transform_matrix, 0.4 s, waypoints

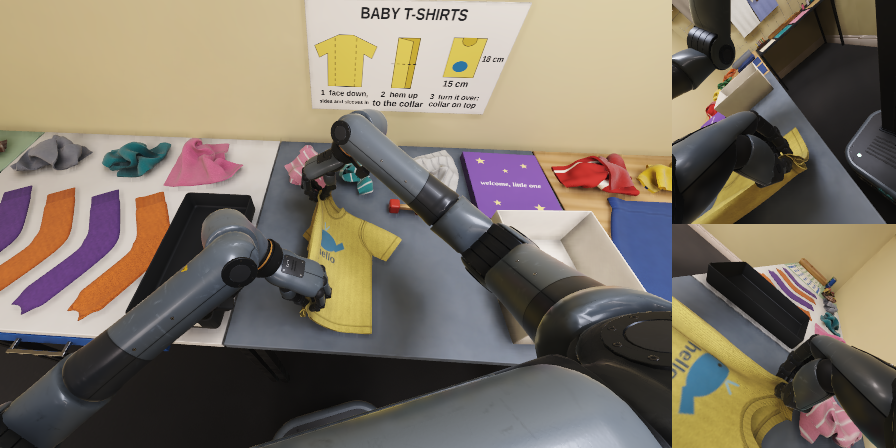R 629 -105 113, 0 -1 -100, 30 95 -1, 0, tips 17 41 122, 24 58 124, 6 57 124, -13 52 121. L 354 -17 112, 0 0 -100, 30 95 0, 0, tips 17 -44 121, 25 -59 124, 6 -58 124, -13 -54 121. Base. Head -14 53. Camera 123 -18 663, 59 -15 -79, -25 -97 0
right matrix: -0.954 0.301 0.003 0.629 0.301 0.954 -0.008 -0.105 -0.005 -0.007 -1.000 0.113; gripper: 0.000; thumb: 0.017 0.041 0.122; index: 0.024 0.058 0.124; middle: 0.006 0.057 0.124; ring: -0.013 0.052 0.121
left matrix: -0.954 0.300 -0.005 0.354 0.300 0.954 0.001 -0.017 0.005 0.000 -1.000 0.112; gripper: 0.000; thumb: 0.017 -0.044 0.121; index: 0.025 -0.059 0.124; middle: 0.006 -0.058 0.124; ring: -0.013 -0.054 0.121
base: 0.000 0.000 0.000
head: -0.248 0.918

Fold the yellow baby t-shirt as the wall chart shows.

right matrix: -0.954 0.301 0.002 0.629 0.301 0.954 -0.008 -0.096 -0.005 -0.007 -1.000 0.137; thumb: 0.021 0.068 0.109; index: 0.023 0.040 0.117; middle: 0.006 0.048 0.120; ring: -0.013 0.053 0.121
left matrix: -0.954 0.300 -0.006 0.355 0.300 0.954 0.002 -0.008 0.006 0.000 -1.000 0.137; thumb: 0.021 -0.068 0.109; index: 0.024 -0.042 0.117; middle: 0.006 -0.050 0.120; ring: -0.013 -0.055 0.121
